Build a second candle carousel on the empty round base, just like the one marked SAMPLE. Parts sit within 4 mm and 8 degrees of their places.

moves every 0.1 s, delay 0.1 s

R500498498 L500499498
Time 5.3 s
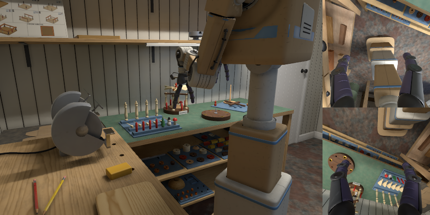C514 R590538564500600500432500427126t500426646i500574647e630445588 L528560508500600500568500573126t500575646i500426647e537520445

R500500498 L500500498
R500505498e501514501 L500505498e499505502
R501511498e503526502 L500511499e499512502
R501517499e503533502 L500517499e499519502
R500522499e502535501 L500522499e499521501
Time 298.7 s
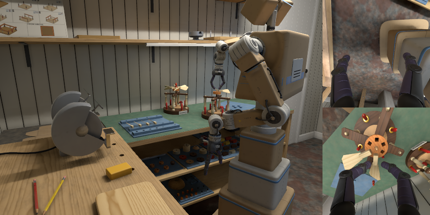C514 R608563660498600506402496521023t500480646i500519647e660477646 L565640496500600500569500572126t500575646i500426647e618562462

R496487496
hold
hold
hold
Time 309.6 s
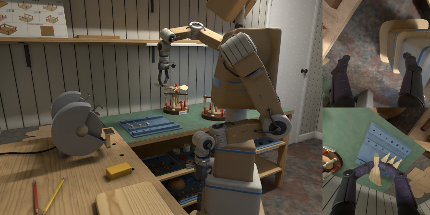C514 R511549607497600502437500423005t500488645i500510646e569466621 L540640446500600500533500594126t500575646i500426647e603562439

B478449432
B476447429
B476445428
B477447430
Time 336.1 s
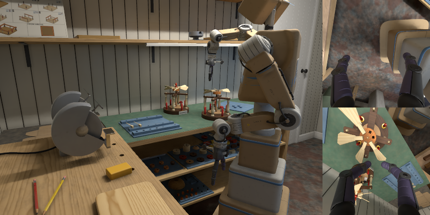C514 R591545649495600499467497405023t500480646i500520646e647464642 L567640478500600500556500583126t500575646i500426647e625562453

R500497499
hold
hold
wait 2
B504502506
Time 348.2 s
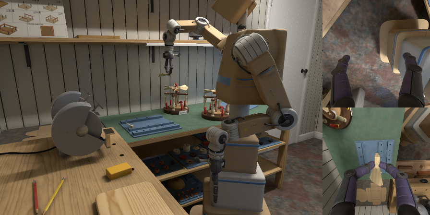C514 R524533623498600497534498406005t500490645i500512645e579456634 L560640455500600500522500597126t500575646i500426647e623562453

B439470455
B442471458
B447473461
B452476465
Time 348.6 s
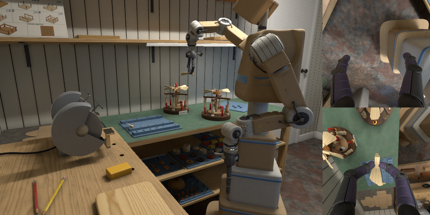C514 R563533638497600497523498403005t500490645i500512645e619456642 L578640467500600500534500594126t500575646i500426647e640562458

B461481472
B471485479
B481490486
B492496493
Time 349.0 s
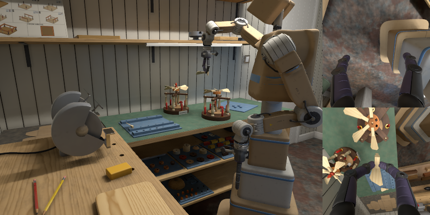C514 R585533644497600498516498401005t500490645i500512645e640456644 L589640472500600500540500592126t500575646i500426647e650562459

hold
hold
hold
hold
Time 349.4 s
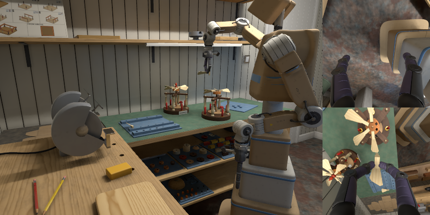C514 R585533644497600498516498401005t500490645i500512645e642456644 L589640472500600500540500591126t500575646i500426647e650562459

hold
hold
hold
R505506498
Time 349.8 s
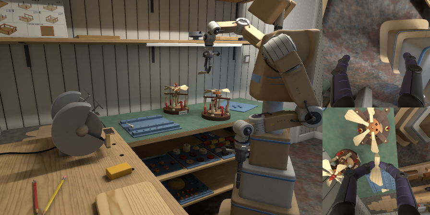C514 R586533644497600498516498401005t500490645i500512645e642456644 L589640472500600500540500591126t500575646i500426647e650562459

R510514498500498500500t500519490i500471484
R514519498500489500500
R515520499500478501500
R515519499499470501500
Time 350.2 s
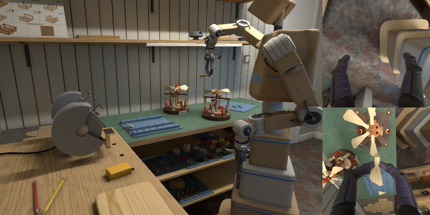C514 R590541644497600497531498405005t500490645i500512645e645460649 L589640472500600500540500591126t500575646i500426647e650562459

R514518498499466501500
R514517498499465500500
R513516498499465500500
R513516498499465500500
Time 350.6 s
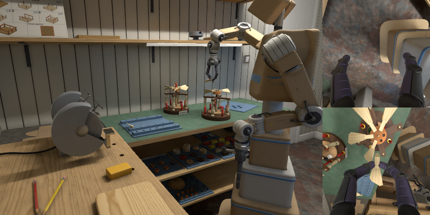C514 R596548644499600495572497431005t500490645i500512645e649463652 L589640472500600500540500591126t500575646i500426647e650562459

R513517498500466501500
R515519498500468500500e505513509
R515520498499472500500e505519511
R513519498499483500500
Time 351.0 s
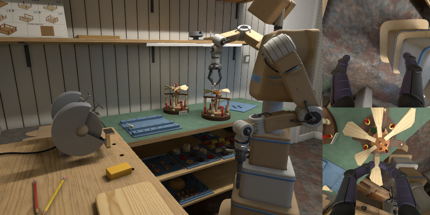C514 R601557643501600494595497469005t500490645i500512645e651468655 L589640472500600500540500591126t500575646i500426647e650562459

R511516498
R507509498
hold
hold
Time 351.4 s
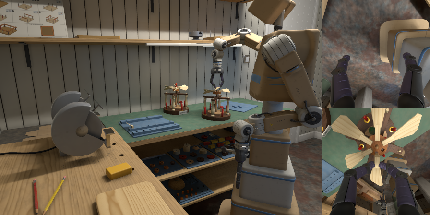C514 R604562643502600493597497474005t500490645i500512645e652472657 L589640472500600500540500591126t500575646i500426647e650562459

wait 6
R501501499501498500500
R501504498
R501505498500498500500
R501503498
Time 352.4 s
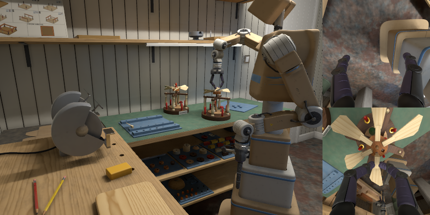C514 R604563643502600494597497476005t500490645i500512645e652472657 L589640472500600500540500591126t500575646i500426647e650562459

R501502499
R501502499
R500503499
R500503498
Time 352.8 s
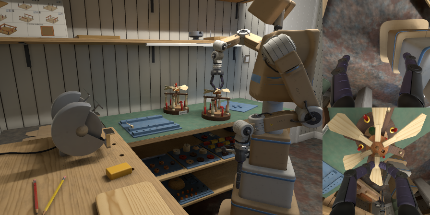C514 R604565643502600494597497477005t500490645i500512645e652473658 L589640472500600500540500591126t500575646i500426647e650562459

Re499505502
hold
hold
hold
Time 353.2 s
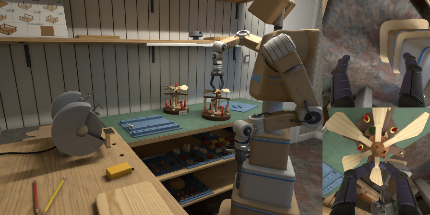C514 R604566643502600494597497477005t500490645i500512645e651475658 L589640472500600500540500591126t500575646i500426647e650562459

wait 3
R500503499500501500500
R500506499500502500500
R501505499
R501501499
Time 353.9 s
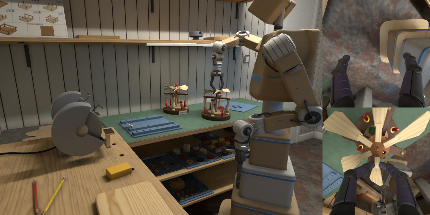C514 R604567643502600493597497475005t500490645i500512645e651476658 L589640472500600500540500591126t500575646i500426647e650562459

hold
hold
Rt500510496i500484493
Rt500501500i500499500
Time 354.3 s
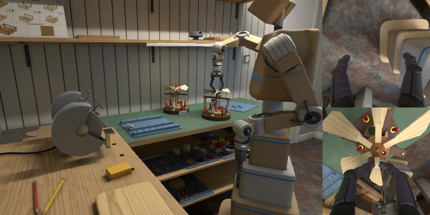C514 R604568643502600493597497475005t500490645i500512645e651476659 L589640472500600500540500591126t500575646i500426647e650562459

Rt500498500i500502500
Rt500496500i500504500
Rt500493500i500505500
Rt500492500i500506500
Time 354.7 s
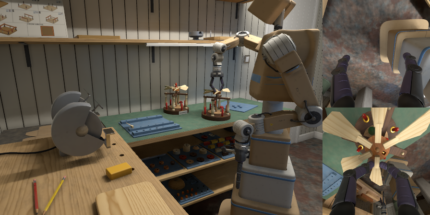C514 R604568643502600493597497475012t500486646i500515646e651476659 L589640472500600500540500591126t500575646i500426647e650562459

Rt500495500i500503500
Ri500501500
R500495498
R500489497
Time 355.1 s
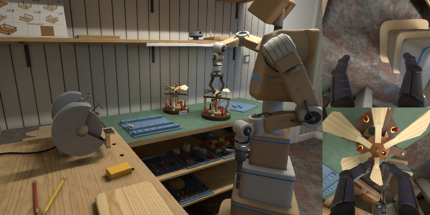C514 R604568643502600493597497475022t500480646i500519646e651476658 L589640472500600500540500591126t500575646i500426647e650562459

R500481495501504500500
R500474492501510500500i500500501
R500469490500518500500
R500468489500526500500
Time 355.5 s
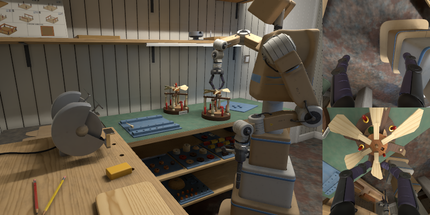C514 R604560641501600494594497466022t500480646i500519646e653472658 L589640472500600500540500591126t500575646i500426647e650562459

R500469488500531499500
R500469487501533499500e503481492
R501470487501533499500e504477489
R501471486501532499500e504479490
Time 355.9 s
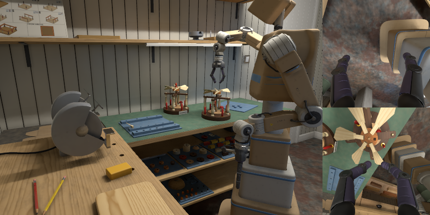C514 R604547637498600495571498429022t500480646i500519647e655464655 L589640472500600500540500591126t500575646i500426647e650562459

R501470484500531499500e503477487
R501469483500529499500e503477486
R501470483500522500500
R501474485500511500500
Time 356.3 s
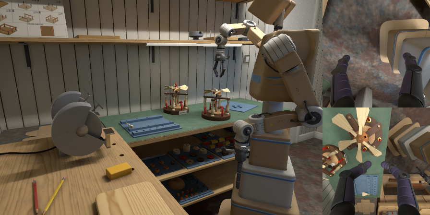C514 R604535631497600497535498406022t500480646i500519647e657456650 L589640472500600500540500591126t500575646i500426647e650562458

R501483489e501487491
R501491494
hold
hold
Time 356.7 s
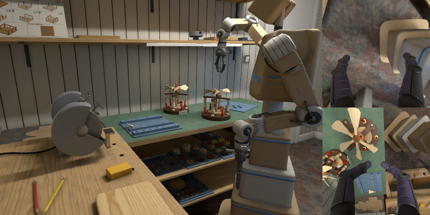C514 R604530628497600497530498405022t500480646i500519647e657452647 L589640472500600500540500591126t500575646i500426647e650562459

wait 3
R501499499
hold
hold
B502501502
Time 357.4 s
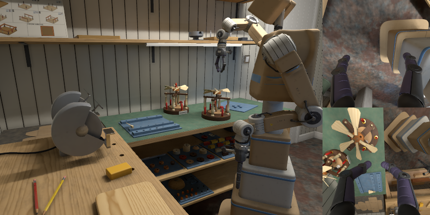C514 R604530628497600497530498405022t500480646i500519647e657453647 L589640472500600500540500591126t500575646i500426647e650562459

B507504508
B515509518
B523514527
B531520537
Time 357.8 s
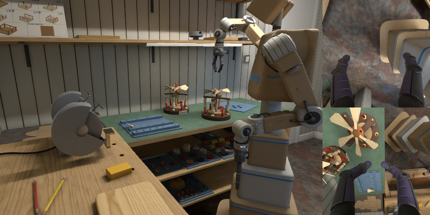C514 R594530625497600497534498406022t500480646i500519647e645452647 L586640469500600500536500593126t500575646i500426647e647562458

R498499499 B537524545
B542528551
B547531556
B550533560
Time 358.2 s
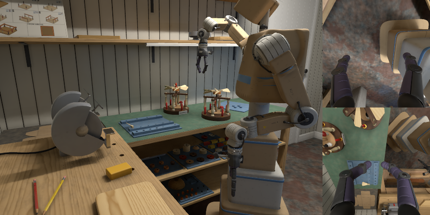C514 R560530613498600496547498412022t500480646i500519647e609452641 L574640457500600500523500597126t500575646i500426647e637562455

B551534562
B551534561
B550534560
B546531555
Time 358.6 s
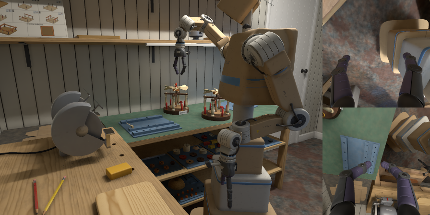C514 R522530591499600496562498421022t500480646i500519647e566452628 L562640440500600500506500600126t500575646i500426647e625562449

B543528552
B537523544
B532520538
B524515528
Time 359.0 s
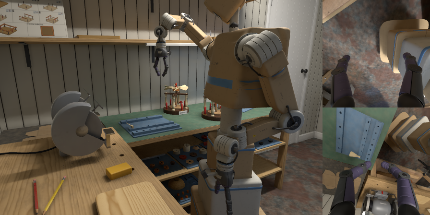C514 R496530570499600496571498430022t500480646i500519647e534453613 L556640426500600500493500600126t500575646i500426647e617562444

B515510518
B507505508
hold
hold
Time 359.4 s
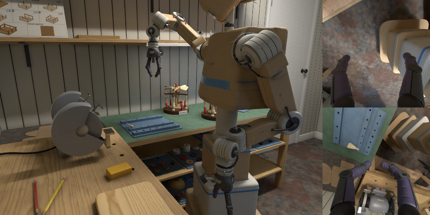C514 R490529564499600496574498433022t500480646i500519647e527452609 L555640422500600500489500599126t500575646i500426647e615561442

hold
hold
hold
hold
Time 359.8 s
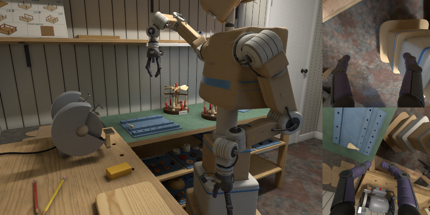C514 R490530565499600496574498432022t500480646i500519647e527453608 L555640422500600500489500599126t500575646i500426647e615562441

hold
R497506501
R492516503500502500500
R486528506500511500500
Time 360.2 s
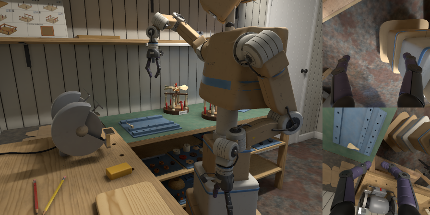C514 R489533565499600496573498432022t500480646i500519647e525454608 L555640422500600500489500599126t500575646i500426647e615562441

R482536507500522500500
R480541508501530500500
R480541508501534500500
R481540508501537501500e482521496
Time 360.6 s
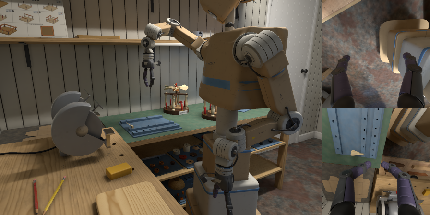C514 R480549569499600497543498410022t500480646i500519647e517463608 L555640422500600500489500599126t500575646i500426647e615562441

R482537508501537501500
R482535507501537501500
R483535507500536500500e484531498
R483535507500536500500
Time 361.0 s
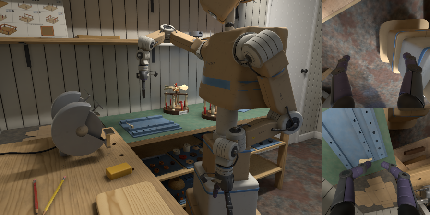C514 R473565572499600499493499400022t500480646i500519647e510473606 L555640422500600500489500599126t500575646i500426647e615562442

R483535507501537500500
R482534507501536501500
R482536507500536501500
R481537507500536501500
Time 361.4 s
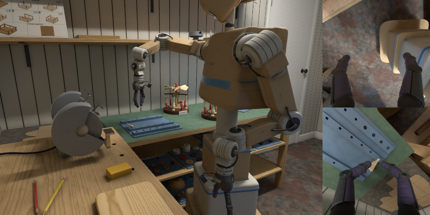C514 R465580576500600500444500417022t500480646i500519647e504485603 L555640422500600500489500599126t500575646i500426647e615562441

R480539508500536500500
R479540508500532500500
R480540508500527501500
R484532506500517501500
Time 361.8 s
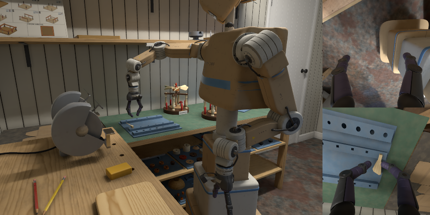C514 R457597579501600500413501450022t500480646i500519647e499499596 L555640422500600500489500599126t500575646i500426647e615562441

R489521504
R494509502
R499502500
R501499499
